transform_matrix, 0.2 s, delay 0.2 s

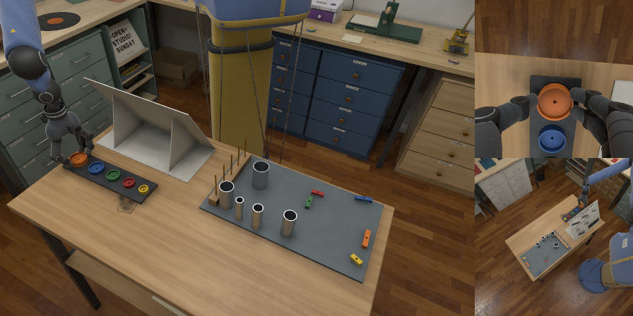R 367 -759 44, 0 1 -100, -73 69 1, 48, tips 0 -36 176, 15 34 178, -15 37 178. Base. Camera 1317 -474 853, -68 22 -70, 28 96 3
matrix: -0.687 -0.727 0.003 0.367 -0.726 0.687 0.013 -0.759 -0.012 0.007 -1.000 0.044; gripper: 0.048; thumb: 0.000 -0.036 0.176; index: 0.015 0.034 0.178; middle: -0.015 0.037 0.178
base: 0.000 0.000 0.000

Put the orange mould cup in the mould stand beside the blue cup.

matrix: -0.687 -0.726 0.012 0.367 -0.726 0.687 0.013 -0.759 -0.018 0.000 -1.000 0.038; gripper: 0.034; thumb: 0.000 -0.011 0.169; index: 0.015 0.015 0.173; middle: -0.015 0.017 0.173
